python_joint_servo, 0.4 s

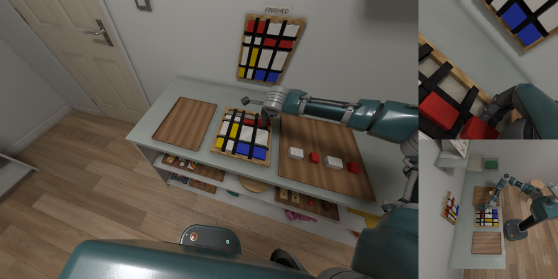R joints 96 46 -112 100 51 -67 76, 610 -197 64, -3 -14 -99, 98 -19 -1, 24, tips 16 27 124, 24 65 126, 7 66 125, -10 43 56, -22 42 51. Torso joints 641. Base. Camera 126 5 552, 58 7 -81, 12 -99 0
arm.servo_j([1.677, 0.794, -1.955, 1.744, 0.895, -1.166, 1.331])
arm.gripper.move(0.024)
arm.move_thumb(0.016, 0.027, 0.124)
arm.move_index(0.024, 0.065, 0.126)
arm.move_middle(0.007, 0.066, 0.125)
arm.move_ring(-0.010, 0.043, 0.056)
arm.move_little(-0.022, 0.042, 0.051)
torso.move(0.641)
base.move(0.000, 0.000, 0.000)

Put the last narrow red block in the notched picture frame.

arm.servo_j([1.665, 0.802, -1.954, 1.747, 0.879, -1.157, 1.350])
arm.gripper.move(0.009)
arm.move_thumb(0.018, 0.046, 0.119)
arm.move_index(0.023, 0.055, 0.123)
arm.move_middle(0.006, 0.057, 0.122)
arm.move_little(-0.022, 0.042, 0.052)
